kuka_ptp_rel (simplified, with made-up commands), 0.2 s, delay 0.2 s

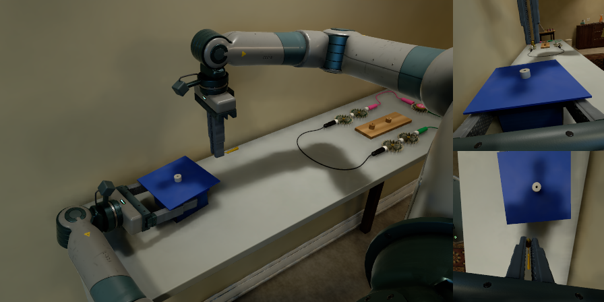R joints 79 36 -75 104 -96 100 0, 596 -177 131, -1 1 -100, 91 -41 -1, 10. L joints 37 1 -13 64 -93 91 -80, 643 -71 44, -18 -96 -21, -98 18 0, 108. Torso joints 679. Base. Camera 109 374 640, 52 -63 -57, -78 -62 -3

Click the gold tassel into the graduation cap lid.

R: PTP_REL {A1 0.43, A2 -4.56, A3 -0.57, A4 -4.95, A5 -0.56, A6 -0.25, A7 -0.87}
R: GRIP(0.1)
L: PTP_REL {A1 -0.02, A2 0.00, A3 -0.01, A4 0.06, A5 -0.01, A6 -0.01, A7 0.04}
L: GRIP(103.6)
